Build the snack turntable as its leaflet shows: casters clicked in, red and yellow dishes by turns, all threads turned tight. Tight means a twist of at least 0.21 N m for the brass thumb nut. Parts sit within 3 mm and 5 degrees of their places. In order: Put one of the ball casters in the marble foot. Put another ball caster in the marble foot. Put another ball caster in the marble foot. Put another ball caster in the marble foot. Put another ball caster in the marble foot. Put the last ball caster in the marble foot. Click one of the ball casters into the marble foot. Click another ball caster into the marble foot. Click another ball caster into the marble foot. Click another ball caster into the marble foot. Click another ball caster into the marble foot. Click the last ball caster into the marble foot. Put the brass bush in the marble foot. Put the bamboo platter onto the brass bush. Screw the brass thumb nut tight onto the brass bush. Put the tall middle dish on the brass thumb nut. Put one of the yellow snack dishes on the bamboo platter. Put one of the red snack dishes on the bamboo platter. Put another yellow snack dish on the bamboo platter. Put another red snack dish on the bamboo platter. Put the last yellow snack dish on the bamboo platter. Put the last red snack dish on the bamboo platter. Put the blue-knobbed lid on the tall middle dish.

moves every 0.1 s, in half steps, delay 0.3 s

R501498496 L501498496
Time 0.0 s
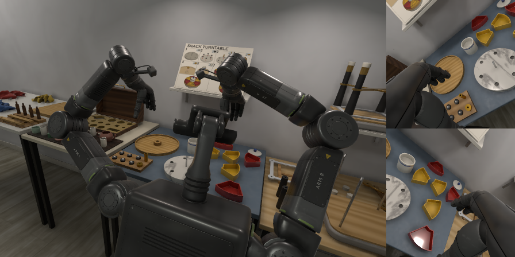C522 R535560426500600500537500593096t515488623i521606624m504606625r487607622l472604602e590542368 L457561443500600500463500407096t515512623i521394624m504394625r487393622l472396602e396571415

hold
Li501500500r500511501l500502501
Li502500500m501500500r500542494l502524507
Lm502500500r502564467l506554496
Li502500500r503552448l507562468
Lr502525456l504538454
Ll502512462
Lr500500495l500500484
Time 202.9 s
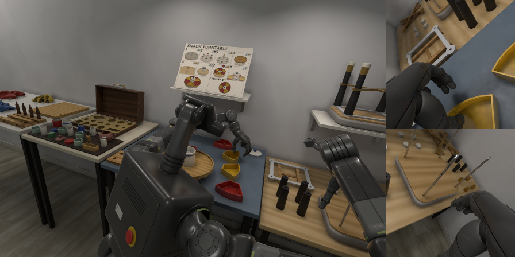C522 R619600371500600500597500523096t515488623i521606624m504606625r487607622l472604602e587583292 L579634507497600502411496546045t515483624i524424625m506424625r490459566l479461559e489596495

L496498501
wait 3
L498514501t500497500i500502500m500503500
L498532501500498500500t500495500i500505500m500505500
L496542501
L496538501t500496500i500505500m500505500
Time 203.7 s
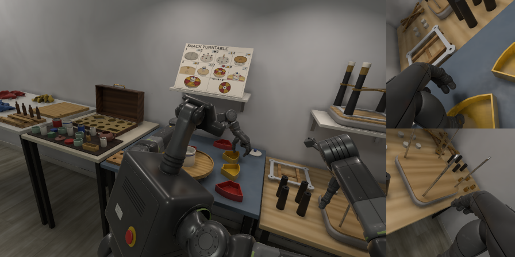C522 R619600371500600500597500523096t515488623i521606624m504606625r487607622l472604602e587583292 L579634508497600502411496546044t515483624i524424625m506424625r490459566l479461559e488597495

L496522501t500497500i500505500m500505500
L498508500t500497500m500505500
Lt500497500i500505500m500505500
Lt500497500i500505500m500505500
Lt500497500i500505500m500505500
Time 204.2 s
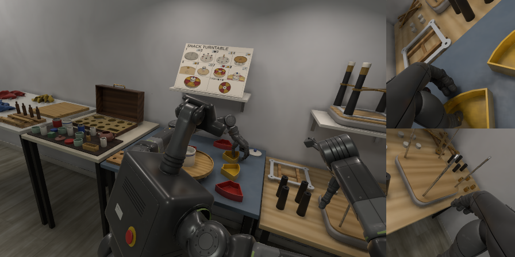C522 R619600371500600500597500523096t515488623i521606624m504606625r487607622l472604602e587583292 L579642508497600502411496545031t515477624i524431625m506431625r490459566l479461559e487601496

Lt500496500i500505500m500505500
Li500505500m500505500
Lt499496500i500505500m500505500
Lt499496500i500505500m500505500
Lt500496500i500505500m500505500
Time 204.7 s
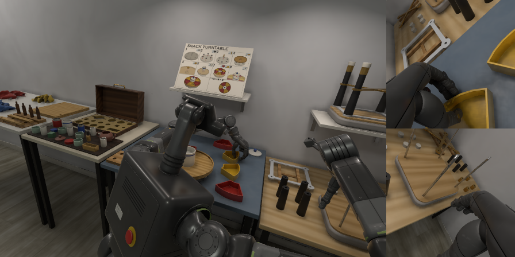C522 R619600371500600500597500523096t515488623i521606624m504606625r487607622l472604602e587583292 L579642508497600502411496545019t516473624i524438625m506439625r490459566l479461559e487601496

Lt500496500i500505500m500505500
Lt500496500i500505500m500505500
Lt500496500i500505500
Lt500496501
Lt501493498i499504498m499504498
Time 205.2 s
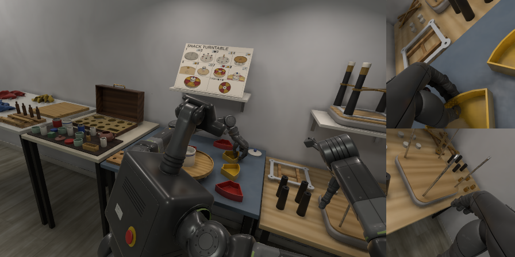C522 R619600371500600500597500523096t515488623i521606624m504606625r487607622l472604602e587583292 L579642508497600502411496545006t515467624i524446626m507446626r490459566l479461559e487601496

L498496500t503475489i496512494m499512493r500500497l500499498
L497486497t506461477i494520489m498520487l501500497
L493470494t506457473i494522487m497521485r500500497l501500497
L484452482t506457474i494523488m495522486r500500497l501500498
L475444469r500500497l501500498e473470510
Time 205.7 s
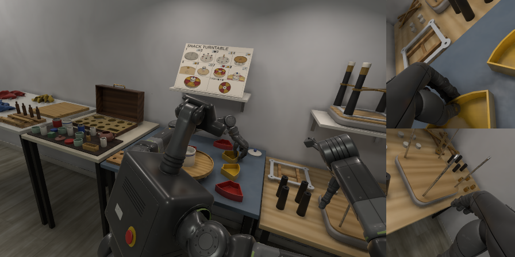C522 R619600371500600500597500523096t515488623i521606624m504606625r487607622l472604602e587584292 L579642508497600502411496545000t515464624i523449625m508449625r490459565l479461558e487601496

L468442461l500500498
L468450461r500500497l500500498
L473464469
L478478474r500499497l500499498
L485490484
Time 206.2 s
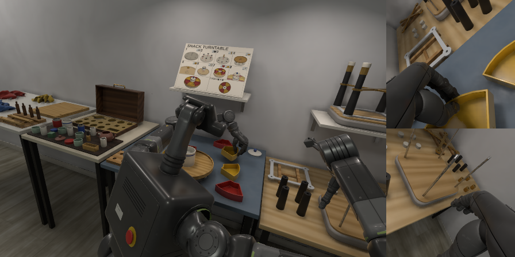C522 R619600371500600500597500523096t515488623i521606624m504606625r487607622l472604602e588584292 L575631502497600502411496545000t515463624i523450625m506450625r490460561l479461555e481595498

hold
Lr500499498l500499499
hold
hold
B499504500
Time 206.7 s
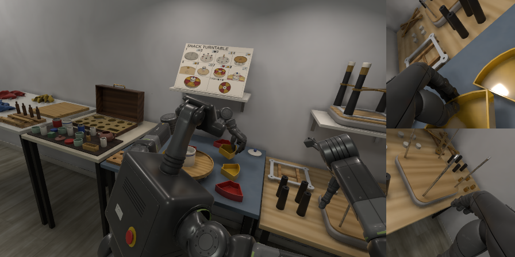C522 R619600371500600500597500523096t515488623i521606624m504606625r487607622l472604602e588584292 L571628498497600502411496545000t515463624i523450625m506450625r490458557l478459552e477594499

Lr500499499l500499499 B495514500
B490529500
B486543500
B483553501
B482557501
B483555500
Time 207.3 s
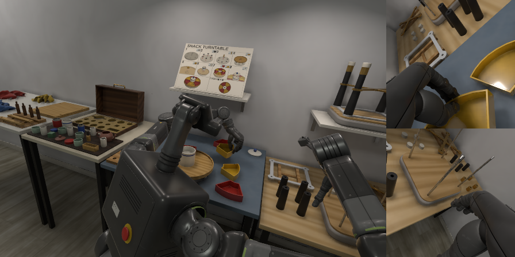C522 R610601376500600501597500522096t515488623i521606624m504606625r487607622l472604602e579583299 L563628504496600502411496545000t515463624i523450625m506450625r490457556l478458551e468594506

B485546499
B489533500
B494518501
hold
hold
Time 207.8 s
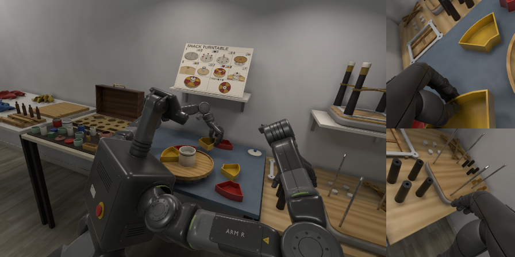C522 R588600394501600500597499523096t515488623i521606624m504606625r487607622l472604602e557584314 L540628521497600501411497545000t515463624i523450625m506450625r490457556l478458551e447594521

hold
hold
hold
L496496501
hold
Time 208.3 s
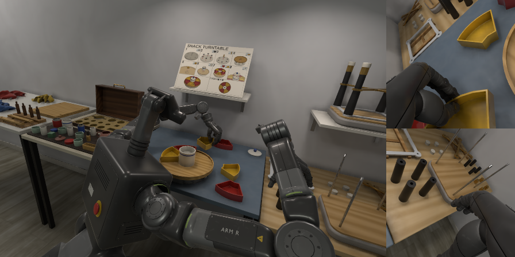C522 R588600393500600500597500523096t515488623i521606624m504606625r487607622l472604602e557584315 L540628521497600502411496545000t515463624i523450625m506450625r490457556l478458551e446594522

hold
hold
hold
L492480484500506500500
L486464466500512500500
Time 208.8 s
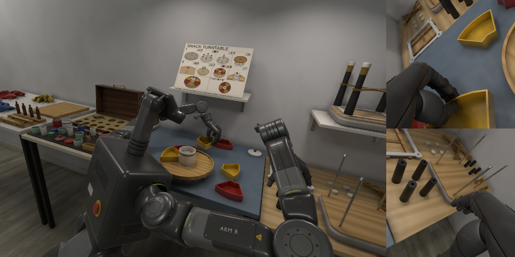C522 R587600394500600500597500523096t515488623i521606624m504606625r487607622l472604602e556584315 L540628521497600502411496545000t515463624i523450625m506450625r490457556l478458551e446594522

L475446436500522500500
L465442415500528500500
L459442399500532500500e486476499
L456444396500532500500
L454448394500532502500
L454452394500532502500
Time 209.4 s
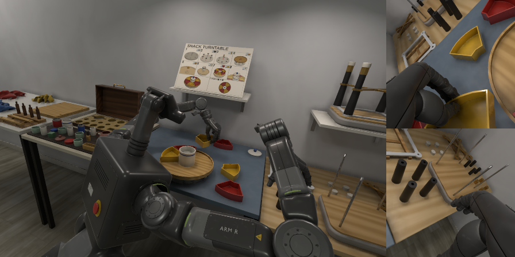C522 R587600394500600500597500523096t515488623i521606624m504606625r487607622l472604602e556584315 L535618509497600502418497558000t515463624i523450625m506450625r490457556l478458551e444590522

L455454392500532500500
L453458389500532500500e508478492
L451460389498532501500e513474489
L451464389500532502500e520474486
L452468387500532502500e524482487
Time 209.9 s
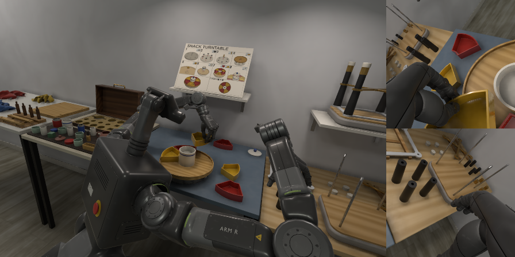C522 R587600394500600500597500523096t515488623i521606624m504606625r487607622l472604602e556584315 L525607483498600504436496577000t515463624i523450625m506450625r490457556l478458551e443585521

L452476387500532500500e526482486
L451484389498532500500e533482481
L449496389498532500500e535488482
L455520400500530502500e539498483
L461544416500528502500e536510488
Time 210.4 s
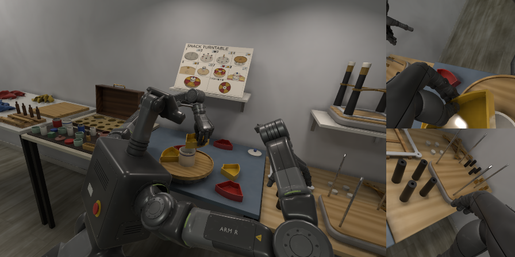C522 R587600394500600500597500523096t515488623i521606624m504606625r487607622l472604602e556584315 L514601457499600504458496591000t515463624i523450625m506450625r490457556l478458551e449580518

L475568453500526502500e529534499
L487582485498526500500e518552509
L500576508498520500500e510550511
L502554515500516500500
L501526511
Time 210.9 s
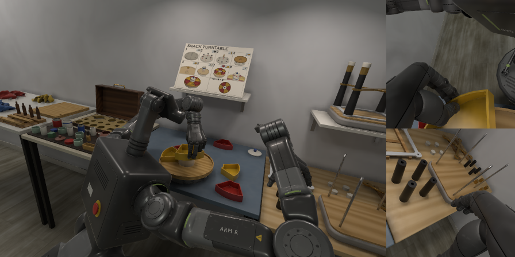C522 R587600393500600500597500523096t515488623i521606624m504606625r487607622l472604602e557584316 L506610438499600504481496598000t515463624i523450625m506450625r490457556l478458551e456584516

L499510504
hold
hold
hold
L496506507498500500500
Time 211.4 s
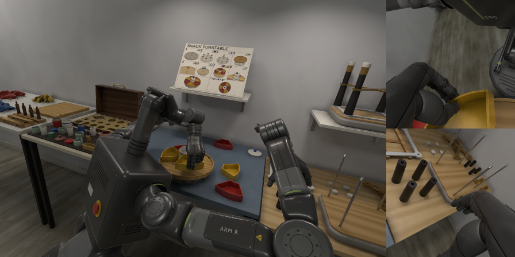C522 R587600394500600500597500523096t515488623i521606624m504606625r487607622l472604602e556584315 L506619440499600504490496599000t515463624i523450625m506450625r490457556l478458551e456589517

L497518512496500499500
L497524514
L497524512i494521488
L497522505
L498522501
L496520499
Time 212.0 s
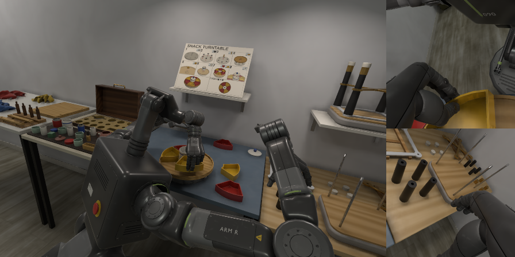C522 R587600394500600500597500523096t515488623i521606624m504606625r487607622l472604602e556584315 L506623442499600502490498600000t515463624i523450625m506450625r490457556l478458551e455592519

L498518500
L498514500
L498510500
hold
hold
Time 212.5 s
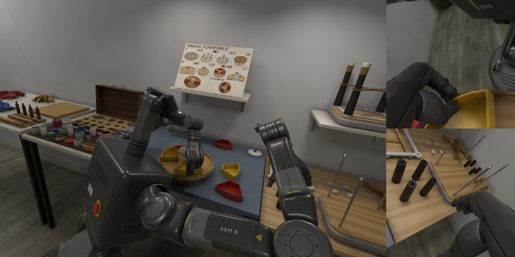C522 R587600394500600500597500523096t515488623i521606624m504606625r487607622l472604602e556584315 L506629442499600502490498599000t515463624i523450625m506450625r490457556l478458551e454595519

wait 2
Ri501500500r500492501l500499501
Ri502500500m501500500r500462496l502480507
Rm502500500r502437471l505448498
Ri502500500m502500500r502446450l507437471
Rr502473451l505458452
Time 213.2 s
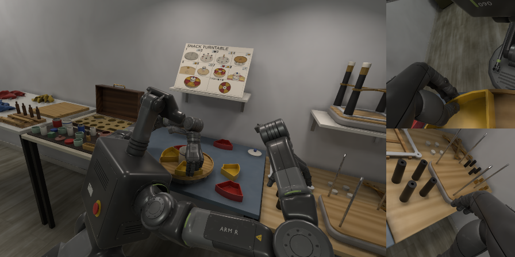C522 R587600394500600500597500523096t515488623i522605624m504606625r488602622l472603603e556584315 L506630442499600502490498599000t515463624i523450625m506450625r490457556l478458551e454596519

Rr501495472
Rl500500482
hold
R492498508500502500500t500505501i500492501m500494500r500500498l501500498 L498500500t502476490i497511495m498512493
R485502521500504500500t500511501i500486501m500489500 Lt500499500i500501500m500501500
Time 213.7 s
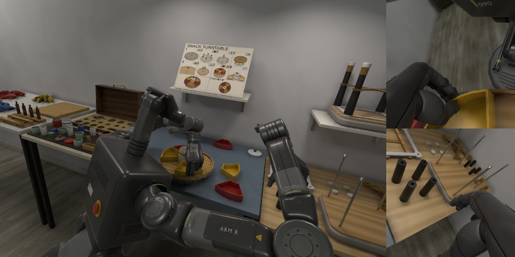C522 R587600394500600500597500523096t515488623i524605624m506606625r490540568l478539563e556584315 L506630442499600502490498599000t515463624i523450625m506450625r490457556l478458551e454596519

R473514541500506500500t500511501i500486501m500488500r500500499 Lt500501500i500499500m500499500
R465530559500510502500t500513500i500489500m500488500 L496502501t500501500i500498500m498498500
R459544572500512502500t500512500i500489500m500488500 L498502501t500501499i500498499m499498499
R454554579500514502500t500513500i500489500m500488500 Lt500501500i500497500m500497500
R453558581500514502500t500513500i500490500m500488500e523484582 L498486500t500507500i500488500m500488500r500500503l500501503
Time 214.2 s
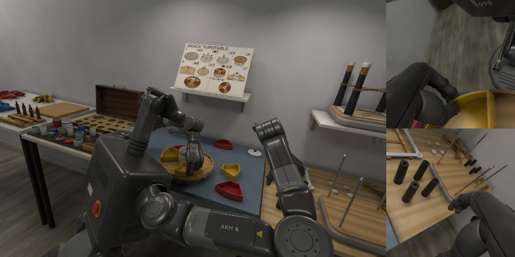C522 R584602398500600500598500520079t515499624i524591626m506595625r490540566l479539560e559582321 L506630442500600502490498599002t515466624i524449626m507449625r490457556l478458551e454596519

R452562579500514502500t500505500i500495500m500495500 L496462499t500512500i500484500m500484500r500501503
R452564579500514502500t500503500i500497500m500495500 L496440501499496498500t500510500i500486500m499485500r500502507l501502506e495468497
R452568577500514502500t500498500m500499500 L497434505499488498500t500504500m499492500r500501504l501501503e488466499
R457564574501514502500t500505499i500496499m500497499r500500499l500500499 L496442517500476500500m500498500e472466505
R461562567501512502500t500501500i500499500m500498500r500501500e504496585 L492452531500466500500r500500502l500500502e456474512
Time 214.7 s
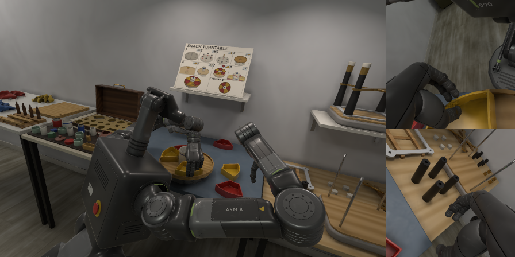C522 R574616417498600500600502509049t515515624i524577626m506580625r490540566l479539560e564579340 L506626442500600502490498599024t515474624i524436625m507435625r490458558l478459553e454593519

R469556552501510502500t500504500i500498500m500497500r500501500e497490569 L489464543500458500500e440480516
R477544535500508502500t500511499i499495499m500494499r500500498l500501498 L487470546500456500500e436486517
R487526519t500501500i500501500m501500500r500499500l500500501 L486474548500456500500r500500502l500500502e435488515
R494514507500502500500m500502500r500500501l500500501 L488478549500456500500e437494513
L490478549500456500500e438490509
